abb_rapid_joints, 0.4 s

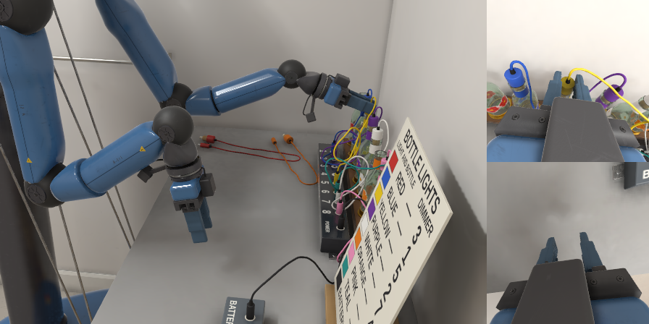R joints 7 -4 132 2 -114 -6, 415 -251 92, 24 0 -97, 0 -100 0, 41. L joints 1 23 90 1 -43 -1, 774 228 211, 94 1 -33, 1 -100 0, 23. Torso joints 627. Base. Camera 586 -1146 675, -9 90 -43, 99 12 3
T_ROB_R: MoveAbsJ [7.1,-4.4,131.6,1.7,-113.6,-6.1], vmax, fine, tool0;
T_ROB_R: g_MoveTo 41.3;
T_ROB_L: MoveAbsJ [1.3,23.3,90.2,1.3,-42.8,-1.1], vmax, fine, tool0;
T_ROB_L: g_MoveTo 23.3;
Set_torso [626.7];
Set_base [0.0,0.0,0.0];

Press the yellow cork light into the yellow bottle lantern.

T_ROB_L: MoveAbsJ [1.4,23.3,90.3,1.6,-42.7,-1.2], vmax, fine, tool0;
T_ROB_L: g_MoveTo 41.3;
Set_base [0.1,0.1,0.0];
